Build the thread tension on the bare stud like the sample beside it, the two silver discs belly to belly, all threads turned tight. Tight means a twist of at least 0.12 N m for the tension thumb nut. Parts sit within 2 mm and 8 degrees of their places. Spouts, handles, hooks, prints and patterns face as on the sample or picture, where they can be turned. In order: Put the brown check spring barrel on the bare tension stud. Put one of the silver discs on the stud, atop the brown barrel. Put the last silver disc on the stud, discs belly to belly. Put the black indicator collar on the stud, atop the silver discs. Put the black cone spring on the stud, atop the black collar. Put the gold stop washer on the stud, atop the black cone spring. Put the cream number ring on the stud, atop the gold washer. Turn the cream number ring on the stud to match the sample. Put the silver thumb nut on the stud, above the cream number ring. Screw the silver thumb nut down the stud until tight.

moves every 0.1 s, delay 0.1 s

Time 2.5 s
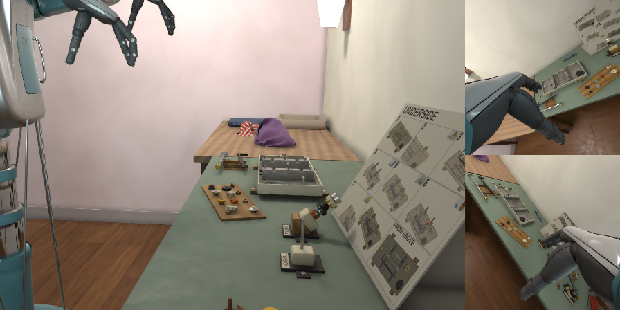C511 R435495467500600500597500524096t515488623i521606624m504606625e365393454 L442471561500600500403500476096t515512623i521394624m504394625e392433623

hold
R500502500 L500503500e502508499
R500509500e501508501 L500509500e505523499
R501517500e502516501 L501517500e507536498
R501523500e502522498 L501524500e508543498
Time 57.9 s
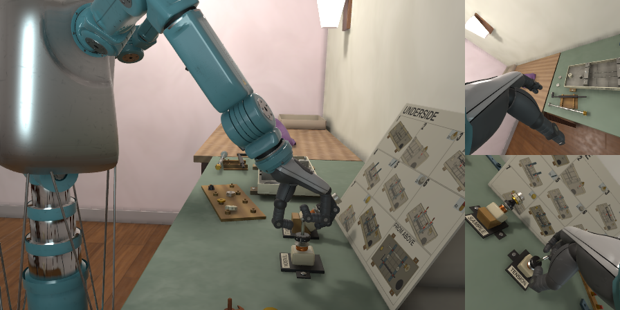C511 R534566423500600500600500508023t516521606i517573608m506544574e466464427 L478496590500600500428500430096t515512623i521394624m504394625e413480619

R500470500
R500476500
R500483500
R500492500
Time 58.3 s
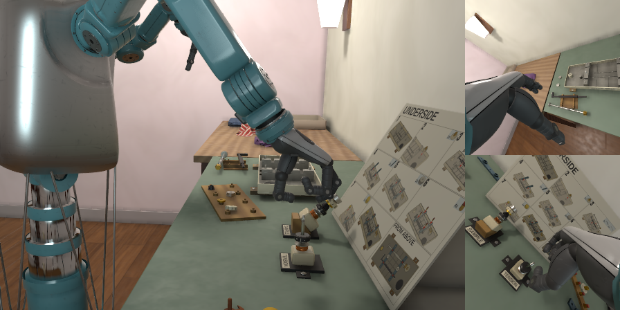C511 R534554423500600500600500508023t516521606i517573608m506544574e465453430 L478496590500600500428500430096t515512623i521394624m504394625e413480619

R500498500
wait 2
Rt501500501i500501502
Rt501495508i498508510
Rt502484516i498520516
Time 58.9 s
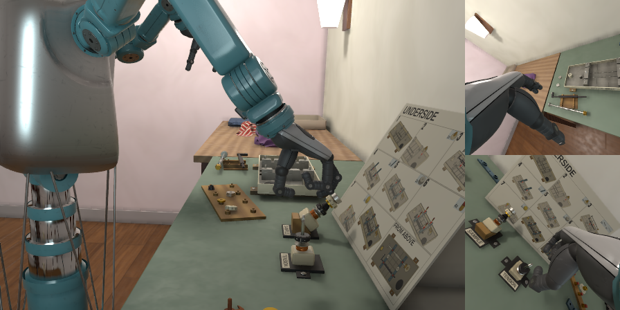C511 R534553423500600500600500508023t517520607i516574610m506544574e465451431 L478496590500600500428500430096t515512623i521394624m504394625e413480619

Rt499474515i499526513
Rt498474508i501519506
Rt498483501i501510499
Ri501504499
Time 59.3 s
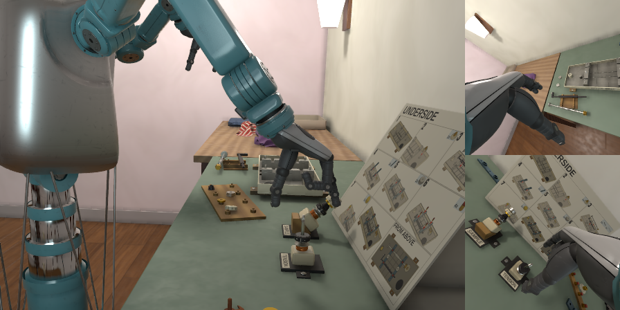C511 R534553423500600500600500508066t516492624i515602625m506544574e465451431 L478496590500600500428500430096t515512623i521394624m504394625e413480619

hold
hold
Ri500502499
hold
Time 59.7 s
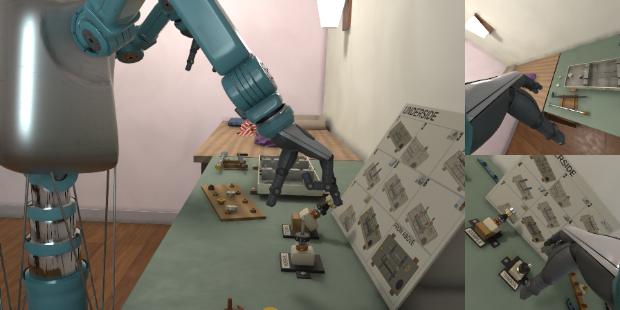C511 R534553423500600500600500508071t516488623i516605624m506544574e465451431 L478496590500600500428500430096t515512623i521394624m504394625e413480619

R501497504t499509501i499495501
R502493510500499500500t499515501i499491501
R505492521500496500500t500515501i500490500
R509493535500492500500t500512500
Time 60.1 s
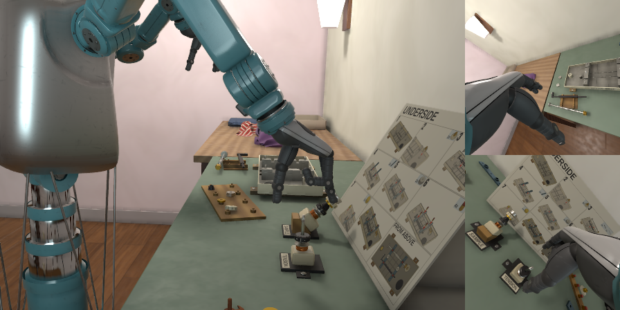C511 R535551426500600500600500509054t515500624i515594627m506544574e466450431 L478496590500600500428500430096t515512623i521394624m504394625e413480619

R511497546500488500500t500512500i500497498
R512499551500485500500t500513500i500494499
R513500553501482500500t500512500i500489500
R514500553501480500500t500510500i500488500
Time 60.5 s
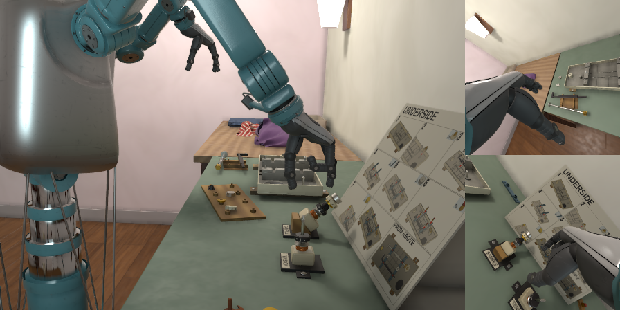C511 R540550445500600500596500527035t515514625i515586625m506544574e470448435 L478496590500600500428500430096t515512623i521394624m504394625e413480619

R514500553500478500500t500508500i500488500
R514500553500476500500t500506500i500488500
R513500554501474500500t500501499i500496499
R512500554501472500500t500499500i500498500
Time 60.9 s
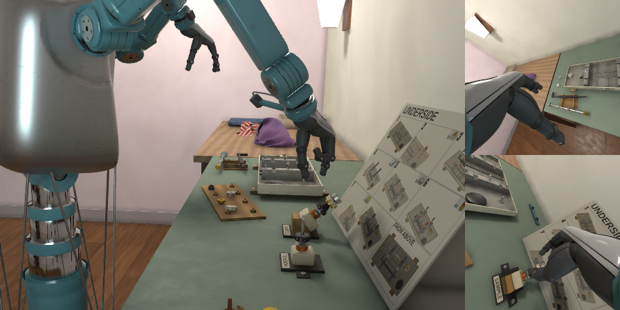C511 R547550467500600500582500558018t515524625i515571626m506544574e481448444 L478496590500600500428500430096t515512623i521394624m504394625e413480619

R510500554500471500500t501500500i500498500
R508500555500471500500t501505499i501493499m500500499
R504499555501470500500t501500500i500499500m500500501
R499499555501469500500t500504499i500497499m499500500
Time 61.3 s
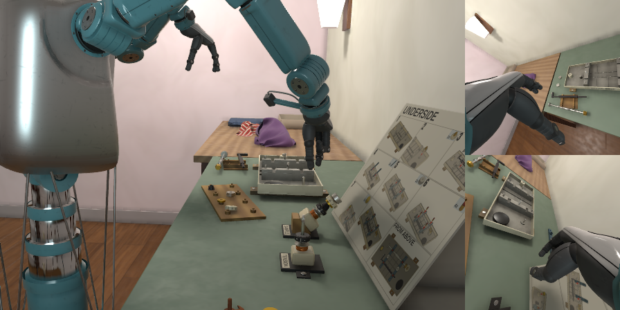C511 R551550490500600499550501586015t516526624i516567625m507544573e492451455 L478496590500600500428500430096t515512623i521394624m504394625e413480619

R492500554501469499500t499500501i499501501m500500501
R485500553501470499500t500502500i500498500m500500499
R476500548501469500500t500505499i500494499m500500497
R467499542500469500500t500499500i500501500m500500501
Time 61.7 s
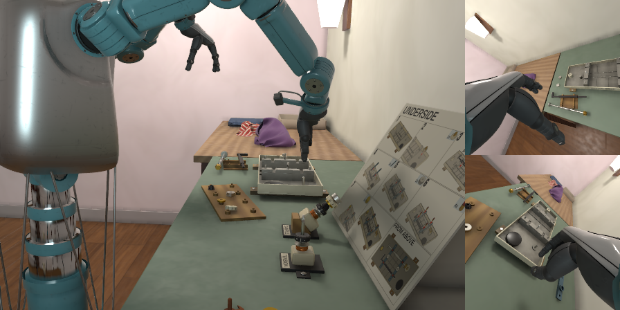C511 R547550513500600500507500600013t515527624i515567625m506543573e499455467 L478496590500600500428500430096t515512623i521394624m504394625e413480619

R459499534500470500500m500500502
R452499526501471500500m500500502
R448500517501472501500
R447500512500473501500
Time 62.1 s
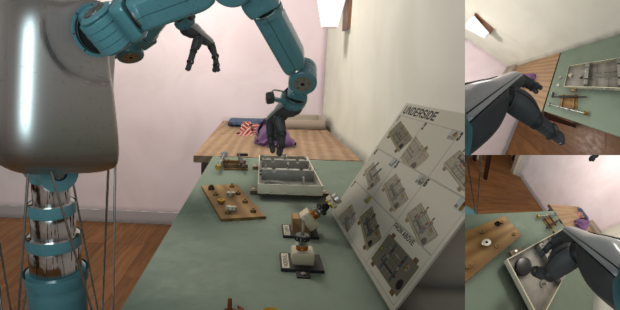C511 R529550527501600500464500593015t515526624i515568625m506543574e501453475 L478496590500600500428500430096t515512623i521394624m504394625e413480619

R446500509500474500500
R446501509500475500500
R448507508500477501500
R450515508500480501500
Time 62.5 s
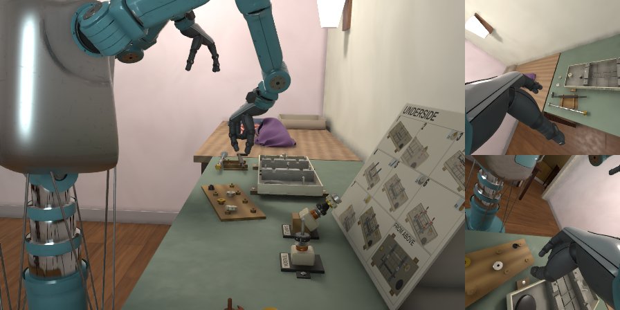C511 R507550532501600500432501573015t515526624i515568625m506543574e500448479 L478496590500600500428500430096t515512623i521394624m504394625e413480619

R457525506500482501500
R468534505500485501500
R480536503500489500500
R490531501500492500500
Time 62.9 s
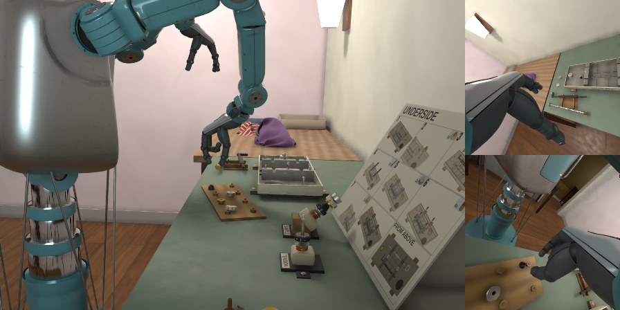C511 R490562535500600500416500554015t515526624i515568625m506543574e503453488 L478496590500600500428500430096t515512623i521394624m504394625e413480619

R495523501501495500500
R498515500
R500509500
R501504500
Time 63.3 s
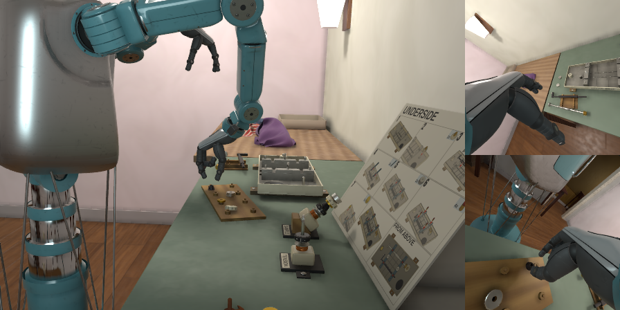C511 R488571535500600500412500548015t515526624i515568625m506543574e506461492 L478496590500600500428500430096t515512623i521394624m504394625e413480619

hold
hold
R500500500
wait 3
R500505499
R500509499
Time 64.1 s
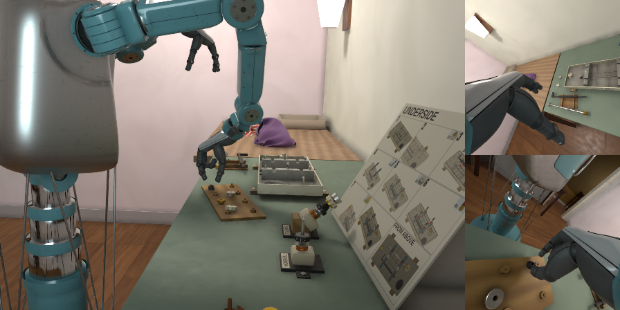C511 R488572535500600500413500549015t515526624i515568625m506543574e506462492 L478496590500600500428500430096t515512623i521394624m504394625e413480619

R501511499
R501509499
R500507500
R500505500
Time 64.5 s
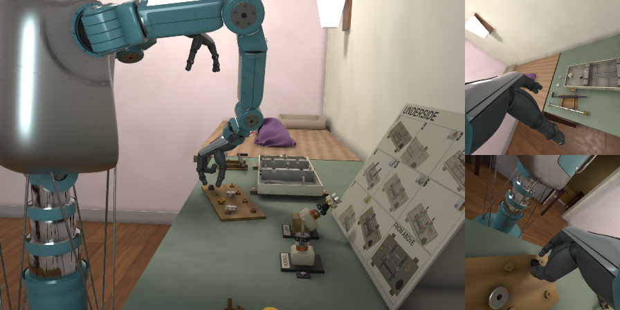C511 R489576534500600500413500549015t515526624i515568625m506543574e507465493 L478496590500600500428500430096t515512623i521394624m504394625e413480619

R500503500
hold
R500501500
Rt500503500i500498500
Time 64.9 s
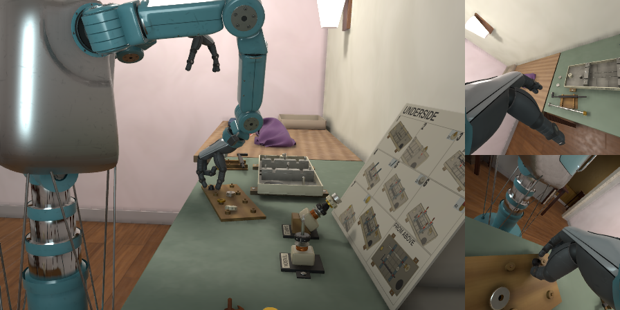C511 R488577535500600500413500549015t515526624i515568625m506543574e507467493 L478496590500600500428500430096t515512623i521394624m504394625e413480619

Rt500505500i500495500
Rt500505500
Rt500504500i500495500
Rt500504500i500495500
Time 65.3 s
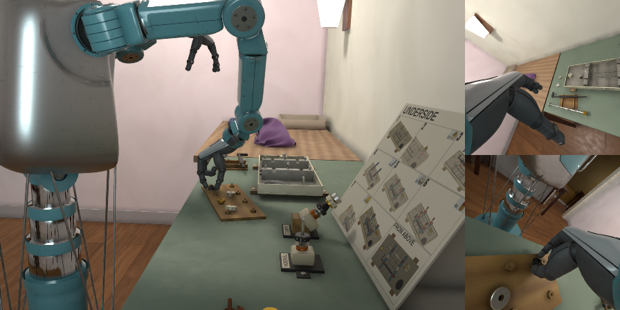C511 R489577534500600500413500549009t515530624i516564625m506543574e507467493 L478496590500600500428500430096t515512623i521394624m504394625e413480619

Rt500504500i500495500
Rt500504500i501495500
Rt500501500i500498500
Rt500504498i501495498m500500498
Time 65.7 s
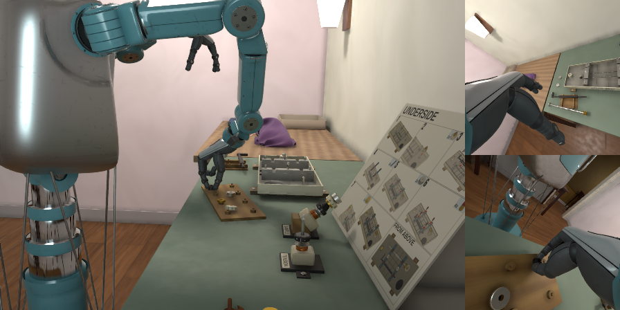C511 R489577535500600500413500549004t515533625i516560626m506543574e507467493 L478496590500600500428500430096t515512623i521394624m504394625e413480619

Rm500500497
R500500500t500506499i501494499m500500497
Rm500500497
Rm500500497
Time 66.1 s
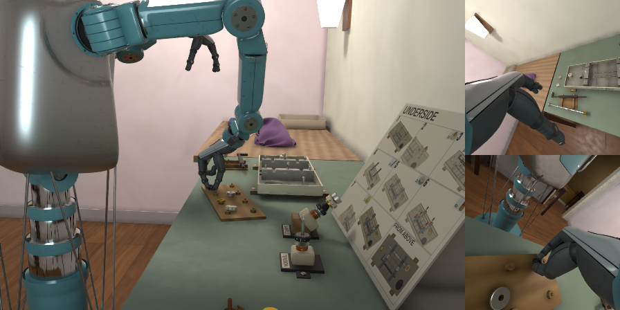C511 R489577534500600500413500549003t515533624i516559625m506544572e507467493 L478496590500600500428500430096t515512623i521394624m504394625e413480619

Rm500500497
hold
hold
R500499500
R500496500
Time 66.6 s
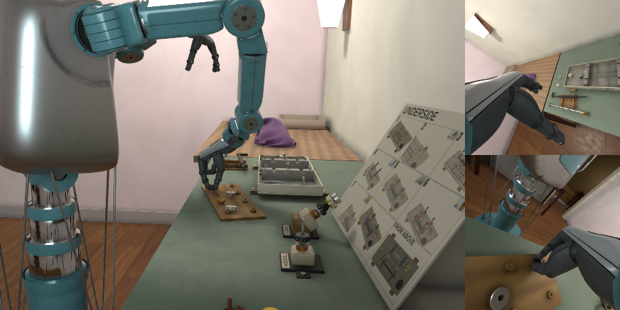C511 R488577535500600500413500549003t515533625i516558626m506544568e507467493 L478496590500600500428500430096t515512623i521394624m504394625e413480619

R500489500
R501480500
R503467500500503500500
R508457498499507500500
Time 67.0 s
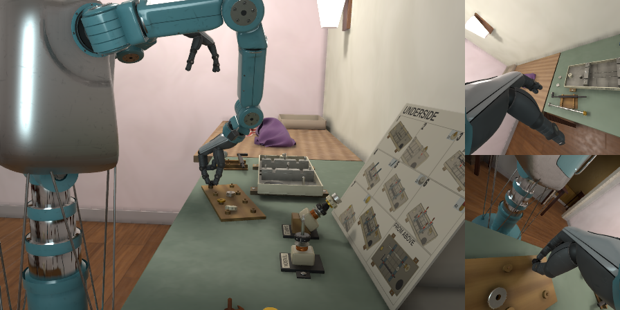C511 R489573535500600501413500549003t515534625i516558626m506544568e506462492 L478496590500600500428500430096t515512623i521394624m504394625e413480619

R520455497499511501500
R532460495500513501500
R543471493500514500500
R550483492500516500500
